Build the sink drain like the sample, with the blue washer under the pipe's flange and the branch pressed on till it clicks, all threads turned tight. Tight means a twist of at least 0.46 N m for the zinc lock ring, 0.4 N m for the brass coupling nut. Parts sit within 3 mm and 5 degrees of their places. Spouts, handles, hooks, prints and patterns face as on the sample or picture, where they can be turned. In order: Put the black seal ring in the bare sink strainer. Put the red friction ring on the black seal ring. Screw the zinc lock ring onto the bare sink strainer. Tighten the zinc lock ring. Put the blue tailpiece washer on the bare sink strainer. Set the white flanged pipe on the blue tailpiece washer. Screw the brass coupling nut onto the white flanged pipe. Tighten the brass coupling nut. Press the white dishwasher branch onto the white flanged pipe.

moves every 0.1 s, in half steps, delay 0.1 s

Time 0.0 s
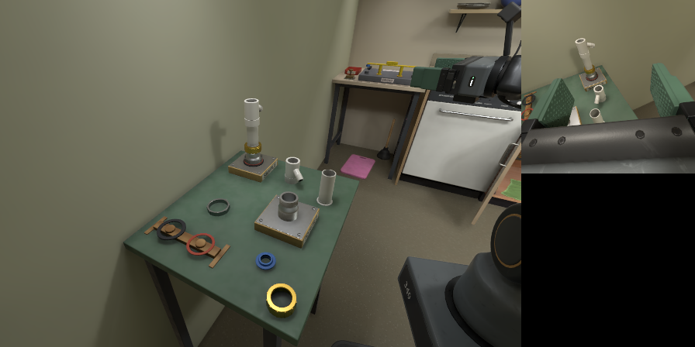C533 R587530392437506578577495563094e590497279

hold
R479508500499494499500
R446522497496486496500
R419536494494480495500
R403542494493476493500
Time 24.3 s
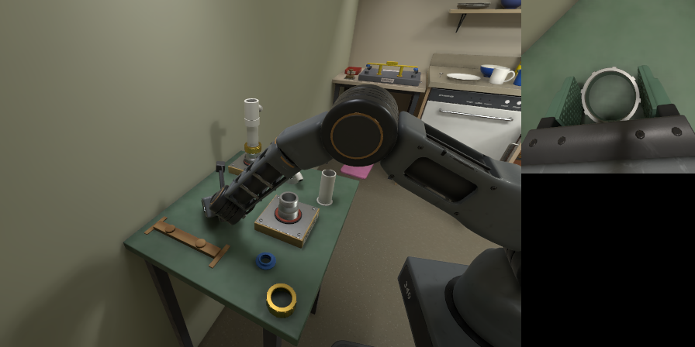C533 R464624399468558575592500539066e536536336

hold
hold
R501476499
R506454497500496497500
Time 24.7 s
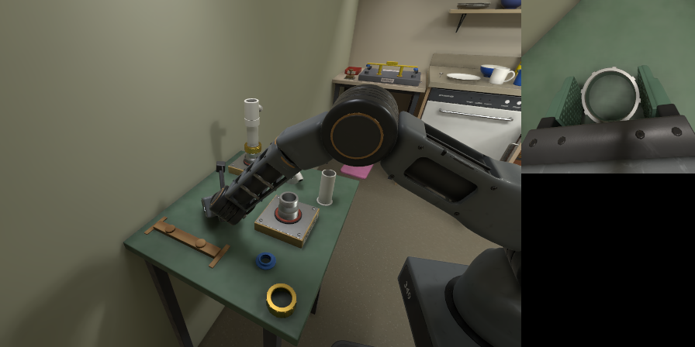C533 R464623399468557575592500539066e536536336

R514442494501480487500
R521446492504462477500
R522456490506446470500
R521468489507438466500
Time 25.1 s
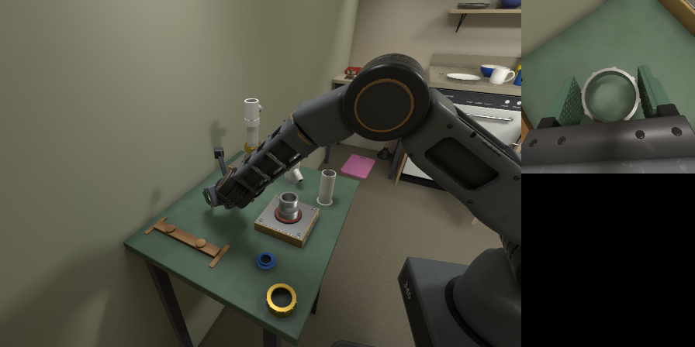C533 R468612397460560569582489557066e542526334

R521476489509434463500
R522480488511432464500
R522484488512432465500
R522486488514432467500
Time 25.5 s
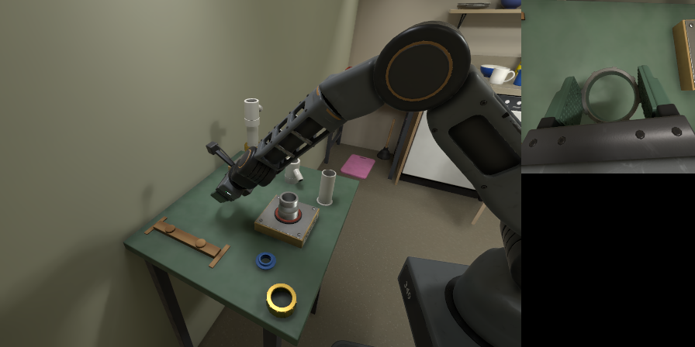C533 R472607395447568551539466586066e551517336

R522488488514430470500
R523490489514432470500
R522490490515432471500
R523492489517430472500
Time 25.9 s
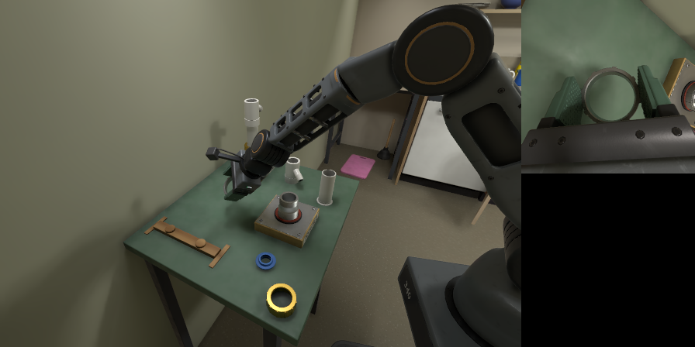C533 R477604392444577530482453587066e557513337

R523492489517430472500
R523492489517432472500
R522492490517430472500
R525494490516430474500
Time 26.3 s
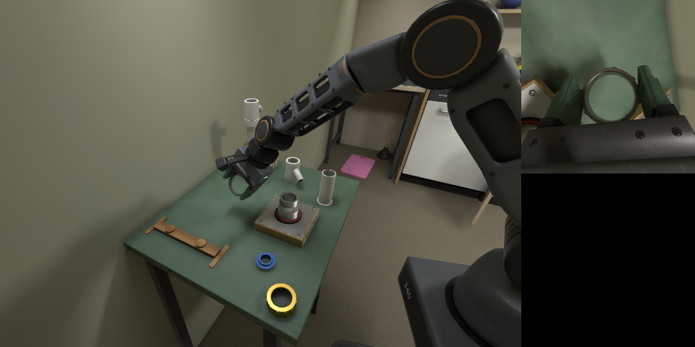C533 R482602389450586512433453558066e560511339

R526494492514430472500
R524494492514430472500
R524494492513430471500
R526494492511430473500
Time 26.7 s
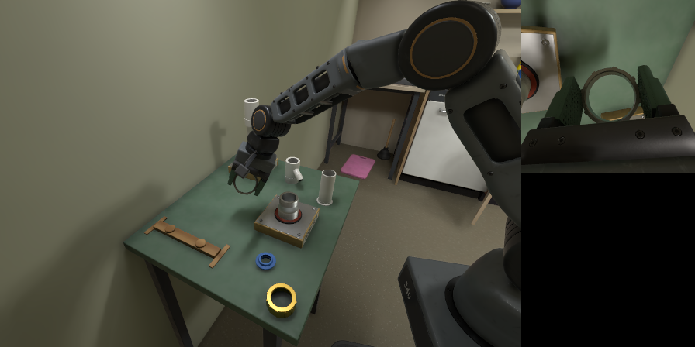C533 R488601388466594500406466508066e560512340

R528492493510430471500
R527490494508432470500
R527490494507432466500
R528492493505432464500
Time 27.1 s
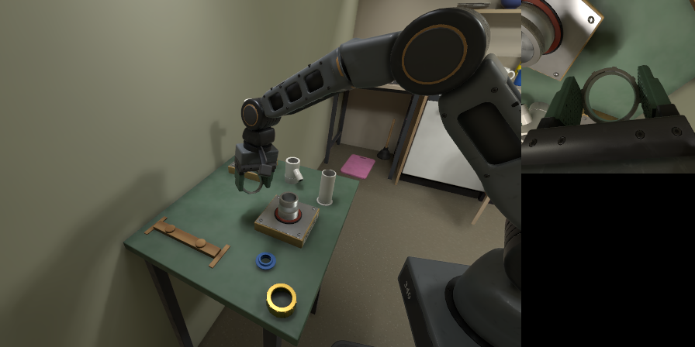C533 R494599386490599495410488457066e558513340

R529490494501432463500
R531490496498434460500
R532490494495436458500
R534488493495438455500
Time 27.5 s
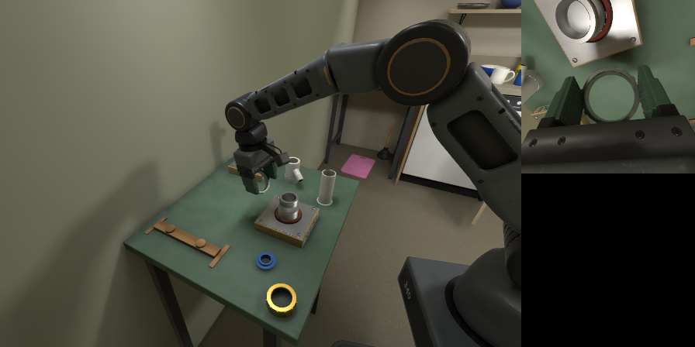C533 R500597385521598498443510419066e554517340

R535486494492442452500
R537486495487446448500
R538486494483448444500
R543488491483454441500
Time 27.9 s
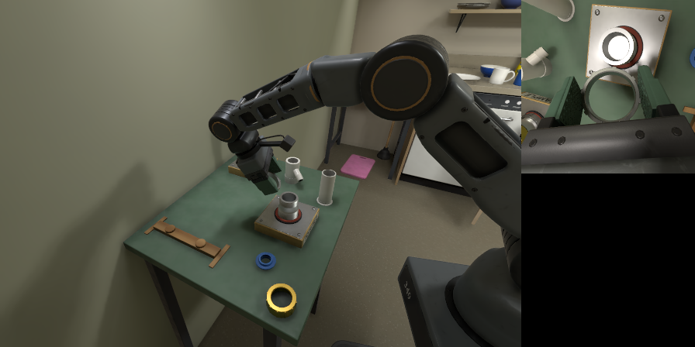C533 R508595384554584507488516402066e548521339

R548494489480462444500
R550504489480472450500
R538522491490484469500
R522536493
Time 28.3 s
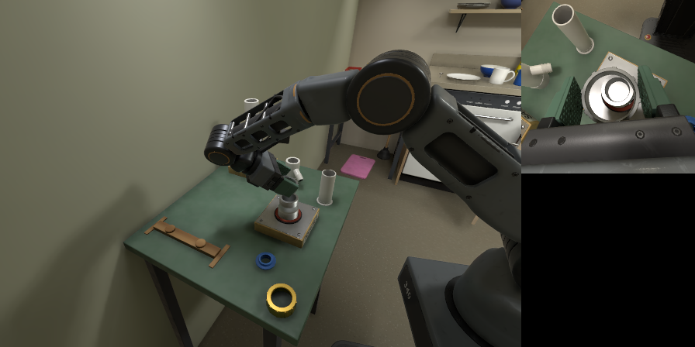C533 R518595381580559514517501401066e544525338

R508526497
hold
R500500500
hold
R500502500
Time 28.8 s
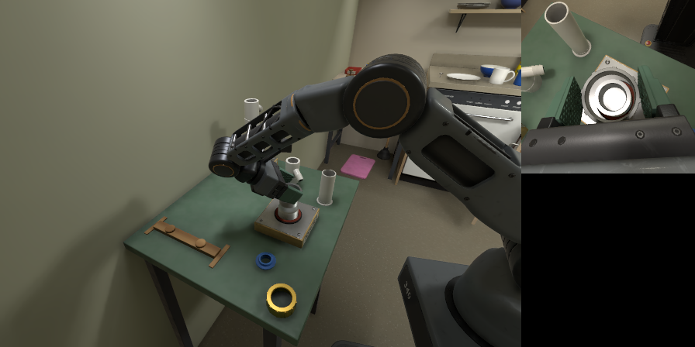C533 R520599381580558515518501402066e543527338

R500512500
R501522499
R501528499
R500530500
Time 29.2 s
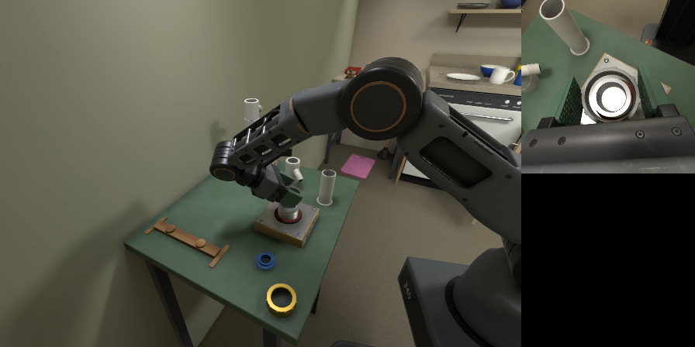C533 R520602381580558515518500402066e542528338

R500526500
R500522500
R500518500
R500518500
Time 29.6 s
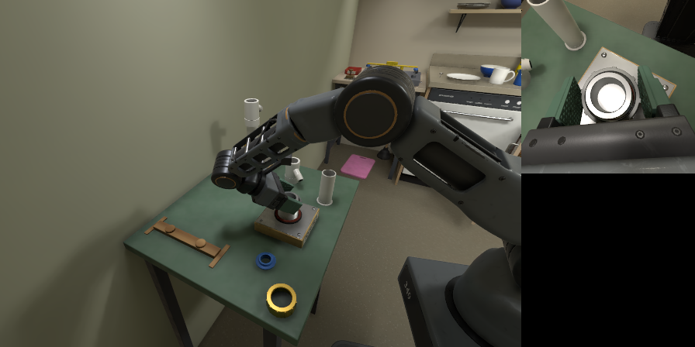C533 R520608381580558515518501402066e541531339

R500518500
R500518500
R500516500
R500512500
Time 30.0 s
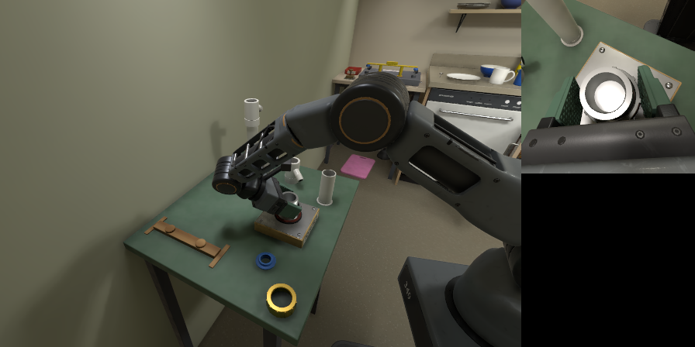C533 R520612381580558515518500402066e540533340

R500506500
R500502500500500500500
hold
hold
R500502497500522500500
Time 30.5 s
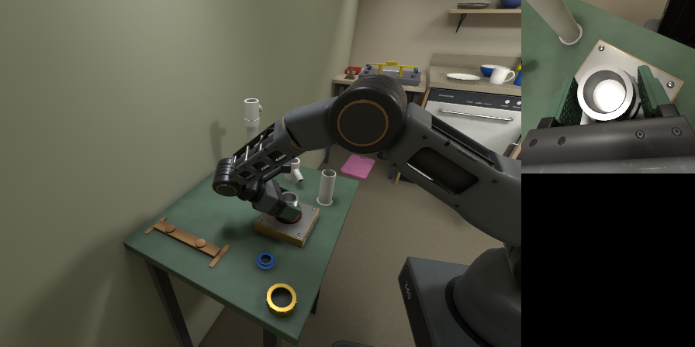C533 R520613381580558515518500402066e539534340

R500500494500548500500
R500500492500580500500
R498502487500606500500
R495502488500618500500
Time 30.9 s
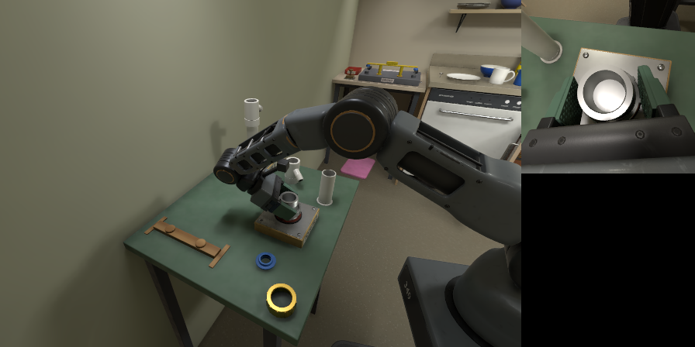C533 R520613379579558479474500403066e540540346

R492502490500618500500
R491502492500618500500
R488502495500620500500
R487502496500618500500
